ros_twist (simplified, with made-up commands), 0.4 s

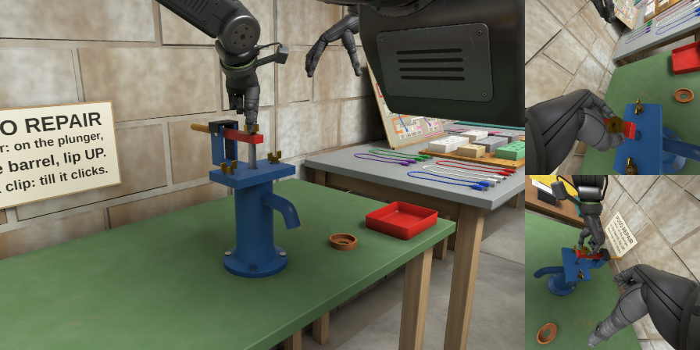R 457 -141 392, 0 1 -100, 66 75 0, 81, tips 13 -10 103, 18 89 104, 3 90 105, -11 90 102, -24 88 86. L 476 54 294, -1 0 -100, -79 61 1, 13, tips 12 -22 104, 14 -58 105, 6 -38 52, -9 -34 48, -18 -34 43. Base. Camera -193 462 414, 81 -52 -27, -55 -84 -2

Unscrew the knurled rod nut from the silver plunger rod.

right_twist: {linear: {x: 0.000, y: 0.001, z: 0.000}, angular: {x: 0.00, y: 0.00, z: 0.00}}
right_gripper: {position: 0.081}
right_thumb: {thumb_x: 0.000, thumb_y: 0.000, thumb_z: 0.000}
right_index: {index_x: 0.000, index_y: 0.000, index_z: 0.000}
right_middle: {middle_x: 0.000, middle_y: 0.000, middle_z: 0.000}
right_ring: {ring_x: 0.000, ring_y: 0.000, ring_z: 0.000}
right_little: {little_x: 0.000, little_y: 0.000, little_z: 0.000}
left_twist: {linear: {x: -0.001, y: -0.001, z: -0.001}, angular: {x: 0.00, y: 0.00, z: 2.06}}
left_gripper: {position: 0.000}
left_thumb: {thumb_x: 0.003, thumb_y: -0.001, thumb_z: 0.001}
left_index: {index_x: 0.000, index_y: 0.000, index_z: 0.000}
left_middle: {middle_x: 0.000, middle_y: 0.000, middle_z: 0.000}
left_ring: {ring_x: -0.001, ring_y: -0.003, ring_z: -0.003}
left_little: {little_x: -0.001, little_y: -0.002, little_z: -0.002}
cmd_vel: {linear: {x: 0.000, y: 0.000}, angular: {z: 0.000}}
